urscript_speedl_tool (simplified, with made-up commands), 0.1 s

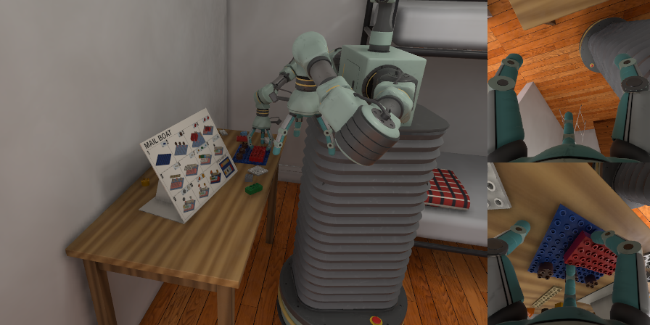R 95 685 1565, -2 99 -13, -18 -13 -97, 92, tips 0 -71 146, 37 26 146, -37 26 146. L 162 370 862, 0 100 0, -2 0 100, 142, tips 0 82 147, 71 -41 147, -71 -41 147. Base. Camera 714, 1 44 90, 100 -2 0

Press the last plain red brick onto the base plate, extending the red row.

right: speedl(in_tool([0.000, -0.010, -0.002, 0.00, 0.00, 0.00]), a=5)
right: rq_move(127)
right: set_thumb([0.000, 0.020, 0.002])
right: set_index([0.019, 0.012, 0.004])
right: set_middle([-0.018, 0.011, 0.004])
left: speedl(in_tool([0.000, 0.000, 0.000, 0.00, 0.00, 0.00]), a=5)
left: rq_move(0)
left: set_thumb([0.000, 0.000, 0.000])
left: set_index([0.000, 0.000, 0.000])
left: set_middle([0.000, 0.000, 0.000])
set_base([0.000, 0.000, 0.00])
